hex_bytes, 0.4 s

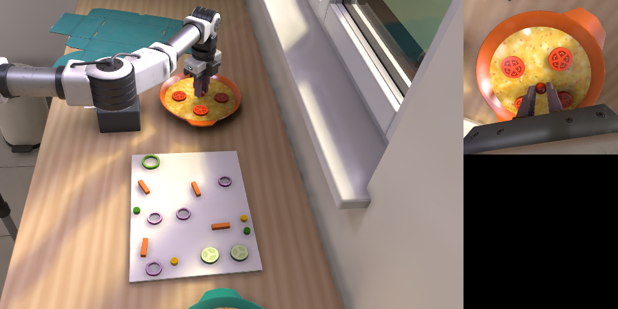R -17 766 1008, 0 100 -1, 60 1 80, 22. Base. Camera 815, 7 71 70, 100 -10 0

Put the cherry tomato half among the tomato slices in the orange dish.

7FF802889800800800B7C800800800
